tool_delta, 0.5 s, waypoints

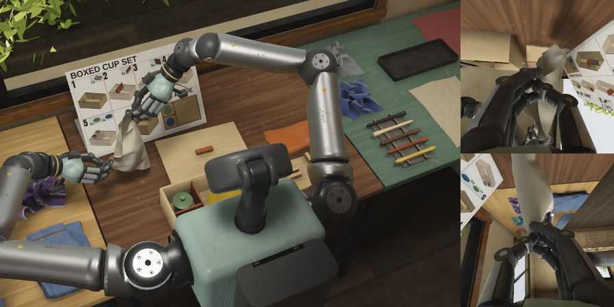R -197 1228 1113, -61 73 -30, 44 0 -90, 0, tips 0 -7 146, 23 -3 145, 0 8 149, -23 -4 145. L -293 1392 1043, 78 49 39, -44 -1 90, 0, tips 0 2 144, 23 -1 145, 0 -11 149, -23 -1 145. Base. Camera 1554, 4 78 62, 100 -5 0

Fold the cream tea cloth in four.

R520484506500515500500t500509496i500500500m500489496r500500500 L489525456501525500500t500495497i500499500m500510497r500500500 B500500500
